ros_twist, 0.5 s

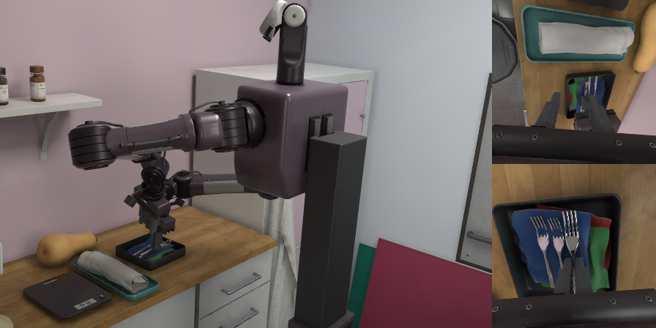R 525 37 927, 13 1 -99, -99 -6 -13, 5. L 416 164 1073, 35 -17 -92, 94 3 35, 40. Base. Camera -739 1156 1708, 60 -75 -27, -77 -64 6

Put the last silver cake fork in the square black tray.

right_twist: {linear: {x: -0.001, y: -0.001, z: -0.016}, angular: {x: 0.00, y: 0.00, z: 0.00}}
right_gripper: {position: 0.005}
left_twist: {linear: {x: 0.000, y: 0.000, z: 0.000}, angular: {x: 0.00, y: 0.00, z: 0.00}}
left_gripper: {position: 0.040}
cmd_vel: {linear: {x: 0.000, y: 0.000}, angular: {z: 0.000}}
